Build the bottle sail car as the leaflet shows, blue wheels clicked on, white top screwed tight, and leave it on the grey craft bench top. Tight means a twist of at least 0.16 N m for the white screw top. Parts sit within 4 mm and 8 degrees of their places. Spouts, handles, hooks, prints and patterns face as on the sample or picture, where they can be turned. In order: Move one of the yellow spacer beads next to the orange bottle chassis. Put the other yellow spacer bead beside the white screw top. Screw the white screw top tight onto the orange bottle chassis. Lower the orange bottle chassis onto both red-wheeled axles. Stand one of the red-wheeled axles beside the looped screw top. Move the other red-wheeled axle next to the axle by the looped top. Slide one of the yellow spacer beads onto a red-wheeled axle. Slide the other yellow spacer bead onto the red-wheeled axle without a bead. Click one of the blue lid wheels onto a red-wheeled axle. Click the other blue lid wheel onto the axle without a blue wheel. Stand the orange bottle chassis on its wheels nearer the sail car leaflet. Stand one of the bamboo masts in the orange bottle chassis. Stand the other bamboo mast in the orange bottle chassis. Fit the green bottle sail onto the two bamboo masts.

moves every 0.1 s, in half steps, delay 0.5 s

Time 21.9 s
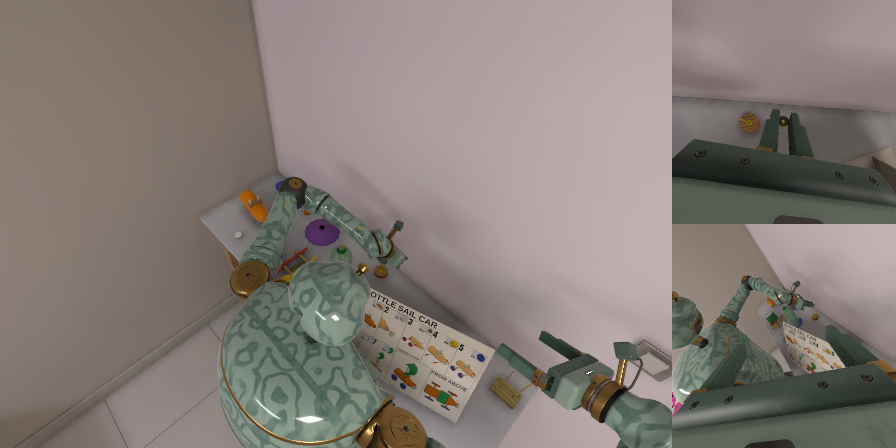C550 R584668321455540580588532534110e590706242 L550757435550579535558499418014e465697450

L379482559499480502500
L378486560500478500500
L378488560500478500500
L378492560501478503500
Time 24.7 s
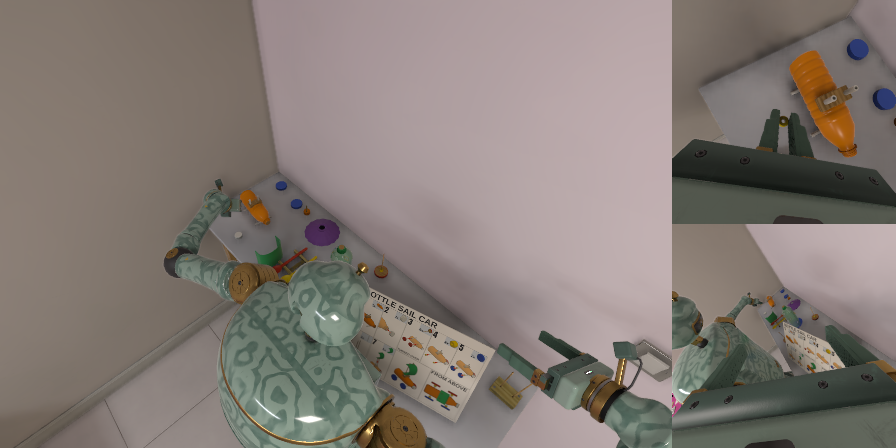C550 R584668321455540580588532534110e589706241 L389785515500580560600500500014e379731410

hold
hold
L499504502
L499510502
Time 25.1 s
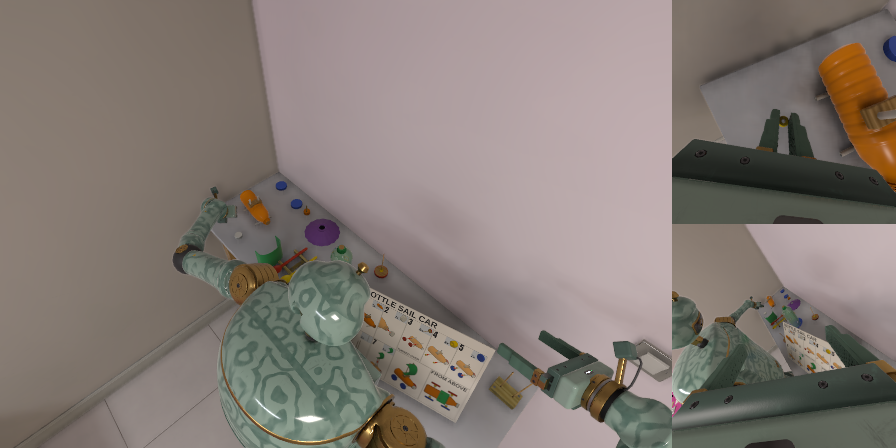C550 R584668321455540580588532534110e590706241 L382798518497580560600500505014e383734415

L502516501
L502520501
L500520500
L500514500
L500508500
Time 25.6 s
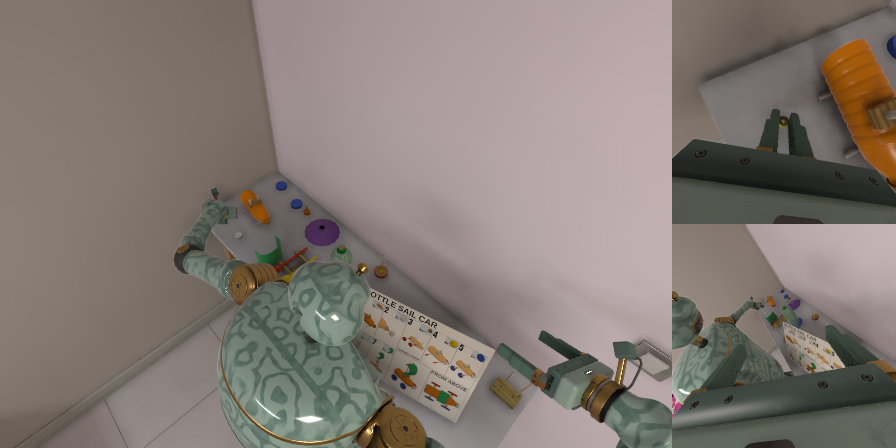C550 R584668321455540580588532534110e590706241 L382799518497580560600500505014e384735416

L500504500
L500502500
hold
hold
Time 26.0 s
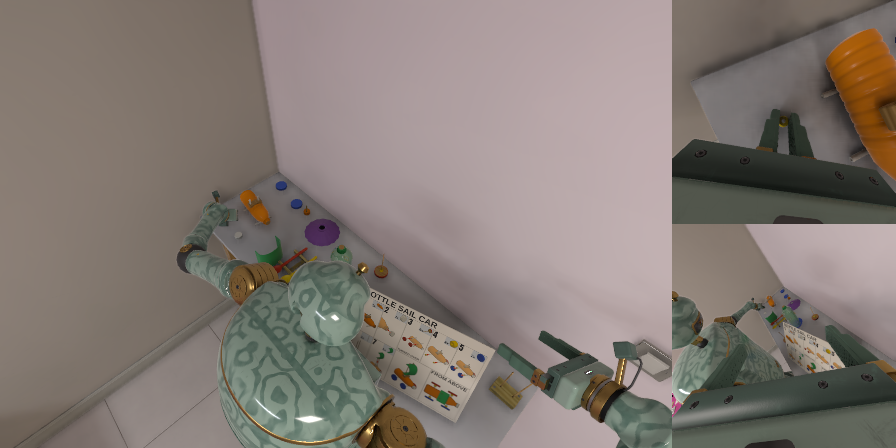C550 R584668321455540580588532534110e590706241 L382803518497580560600500505014e385736417

hold
hold
L500502500e504510498
L500504500e505512496
